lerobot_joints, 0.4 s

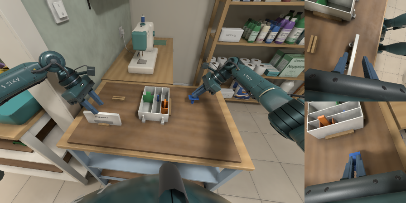R joints 72 19 -60 34 -82 83 -82, 633 -154 856, -1 60 -80, 100 0 -1, 7. L joints 60 66 -56 103 -80 85 -56, 439 273 912, 0 -42 -91, -100 -1 0, 40. Torso joints 345. Base. Head 7 43. Camera 111 9 1278, 72 8 -69, 11 -99 0
{"right_j1.pos": 72.4, "right_j2.pos": 19.4, "right_j3.pos": -60.2, "right_j4.pos": 33.8, "right_j5.pos": -82.3, "right_j6.pos": 83.3, "right_j7.pos": -82.0, "right_grip.pos": 6, "left_j1.pos": 60.0, "left_j2.pos": 65.8, "left_j3.pos": -55.8, "left_j4.pos": 103.1, "left_j5.pos": -79.7, "left_j6.pos": 85.0, "left_j7.pos": -55.8, "left_grip.pos": 36, "t1.pos": 345.3, "forward.pos": 0.0, "left.pos": 0.0, "turn_left.pos": 0.0, "pan.pos": 6.6, "tilt.pos": 43.3}

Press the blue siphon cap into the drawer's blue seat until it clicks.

{"right_j1.pos": 74.2, "right_j2.pos": 23.1, "right_j3.pos": -59.9, "right_j4.pos": 43.7, "right_j5.pos": -82.4, "right_j6.pos": 83.2, "right_j7.pos": -71.0, "right_grip.pos": 0, "left_j1.pos": 56.7, "left_j2.pos": 65.2, "left_j3.pos": -56.9, "left_j4.pos": 101.3, "left_j5.pos": -81.3, "left_j6.pos": 81.4, "left_j7.pos": -58.9, "left_grip.pos": 36, "t1.pos": 345.3, "forward.pos": -0.2, "left.pos": 0.2, "turn_left.pos": 0.0, "pan.pos": 6.5, "tilt.pos": 43.3}
